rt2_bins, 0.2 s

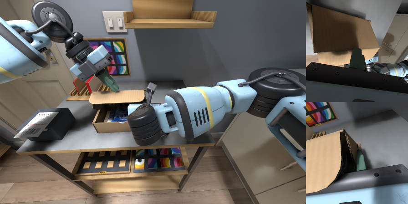R 589 -38 887, 89 -9 -45, -11 -99 -2, 2. L 581 70 985, -5 -49 -87, -7 -87 49, 0. Base. Camera 235 -13 1192, 76 -12 -64, -15 -99 0

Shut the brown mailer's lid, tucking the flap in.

0 128 128 128 128 127 128 171 128 128 127 128 128 128 254 128 128 128
